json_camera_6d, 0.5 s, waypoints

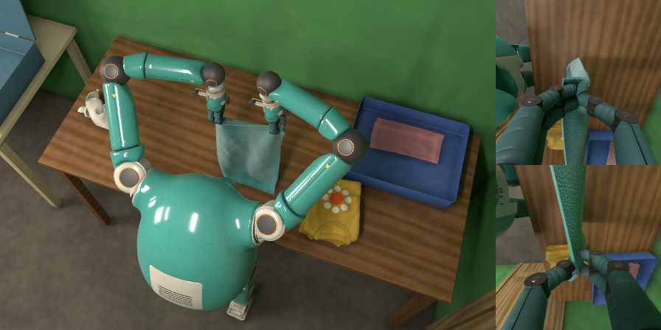R 100 -122 1618, 17 49 85, 34 -84 42, 0, tips 0 -7 146, 12 6 148, -12 5 148. L -97 -166 1677, 3 46 89, 34 -84 42, 0, tips 0 8 143, 12 -10 146, -12 -6 144. Base. Camera 1775, -3 -46 -89
{"right": {"position": [0.100, -0.122, 1.618], "rotation": [-0.925, -0.220, 0.308, 0.340, -0.842, 0.420], "gripper": 0.000, "thumb": [0.000, -0.007, 0.146], "index": [0.012, 0.006, 0.148], "middle": [-0.012, 0.005, 0.148]}, "left": {"position": [-0.097, -0.166, 1.677], "rotation": [-0.941, -0.289, 0.177, 0.338, -0.841, 0.422], "gripper": 0.000, "thumb": [0.000, 0.008, 0.143], "index": [0.012, -0.010, 0.146], "middle": [-0.012, -0.006, 0.144]}, "base": [0.000, 0.000, 0.000]}

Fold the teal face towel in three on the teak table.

{"right": {"position": [0.133, -0.170, 1.710], "rotation": [-0.924, -0.221, 0.311, 0.340, -0.848, 0.406], "gripper": 0.000, "thumb": [0.000, 0.020, 0.130], "index": [0.012, -0.016, 0.136], "middle": [-0.012, -0.016, 0.137]}, "left": {"position": [-0.065, -0.209, 1.767], "rotation": [-0.941, -0.289, 0.178, 0.337, -0.849, 0.406], "gripper": 0.000, "thumb": [0.000, -0.009, 0.133], "index": [0.012, 0.006, 0.138], "middle": [-0.012, 0.006, 0.138]}, "base": [0.000, 0.000, 0.000]}
